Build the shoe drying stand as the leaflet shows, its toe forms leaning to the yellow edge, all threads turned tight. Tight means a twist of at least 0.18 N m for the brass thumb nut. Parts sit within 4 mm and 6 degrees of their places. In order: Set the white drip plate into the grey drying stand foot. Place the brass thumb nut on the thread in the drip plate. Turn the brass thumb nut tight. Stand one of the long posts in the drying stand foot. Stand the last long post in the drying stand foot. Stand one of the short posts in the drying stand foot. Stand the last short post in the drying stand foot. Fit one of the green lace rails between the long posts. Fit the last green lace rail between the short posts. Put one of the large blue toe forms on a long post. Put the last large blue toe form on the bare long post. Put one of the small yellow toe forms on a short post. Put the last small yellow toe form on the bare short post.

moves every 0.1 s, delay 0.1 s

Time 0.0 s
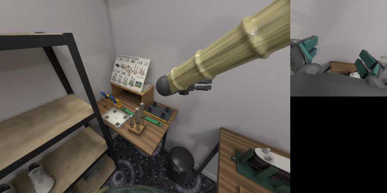C535 R570561366584520550554467423112e576473262 E537534

hold
R500497500
R500492500e500492500
R500485500e500485501
R500479500e500480500
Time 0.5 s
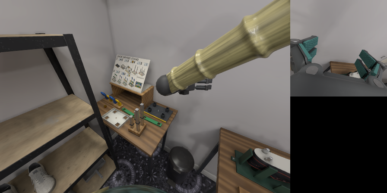C535 R570561366584520550554467422112e576474262 E537534

R499475500e500478497
R500475500e500478497
R500479499e501480499
R500481500e500481501
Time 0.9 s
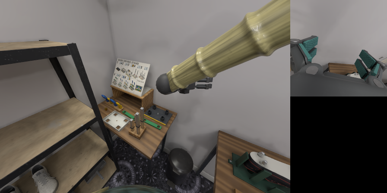C535 R570559366584520550554467422112e576473261 E537534

R500481501e500480501
R499480500e500480501
R499480499e500480500
R500480500e500480500
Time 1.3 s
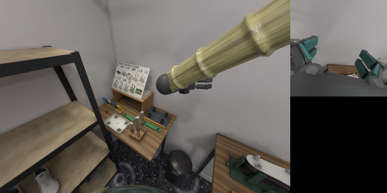C535 R570559366584520550554467423112e576473261 E537534

R500481500e500480500
R500483500e499481502
R500488500e499484504
Re500492503
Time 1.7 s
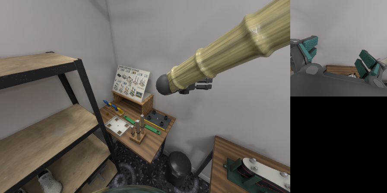C535 R570560366584520550554467422112e576473261 E537534

R500499500
hold
hold
hold
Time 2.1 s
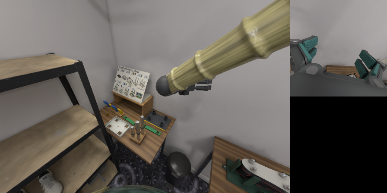C535 R570561366584520550554467423112e576473262 E537534

R499500500
R495505500500499501500
R485519497499498504500
R472537492497496508500
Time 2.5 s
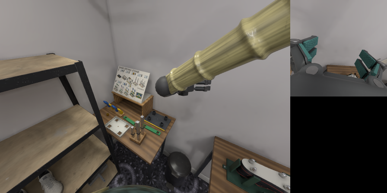C535 R568563366584521551555468423112e576473262 E537534

R458553486495495512500
R447564478493494516500
R439569469492494518500
R437567460492495519500
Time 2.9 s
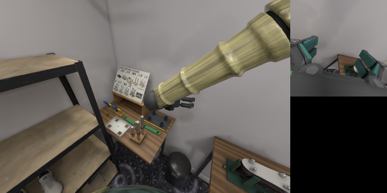C535 R549587357573541555567474430112e576479272 E537534

R439561454491496519500
R446552453491497517500
R455541456491497515500
R466528465493498512500
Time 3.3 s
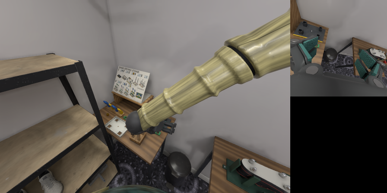C535 R524612337557564552576484437112e575490285 E537534

R479516477495499507500
R491507489497500503500
R498502498
hold
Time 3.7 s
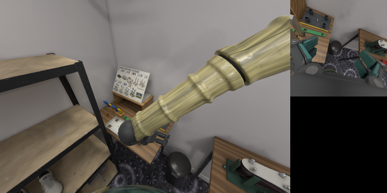C535 R516618329550572548578487439112e575495290 E537534

R500500500
hold
B500500503
B501500511
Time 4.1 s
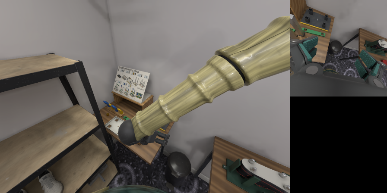C535 R516618329550572548578487439112e575495290 E537534

B503500521
B504500531
R499500501 B504500540
B505500548
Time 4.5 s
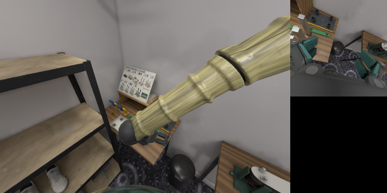C535 R516618329550572548578487439112e576495288 E537534

B506500556
B507500563
B507501568
R499500501 B508501573
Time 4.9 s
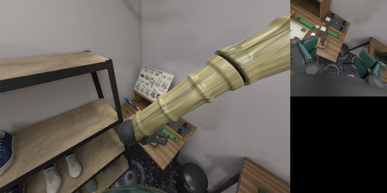C535 R516618329550572548578487439112e576495287 E537534

B508501576
B509501578
B509501578
B509501578
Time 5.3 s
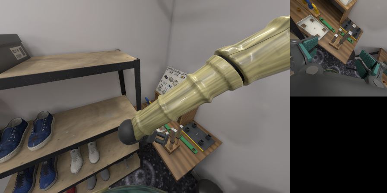C535 R516618329550572548578487439112e577495287 E537534

B508501576
B508501574
B507501569
B507501563
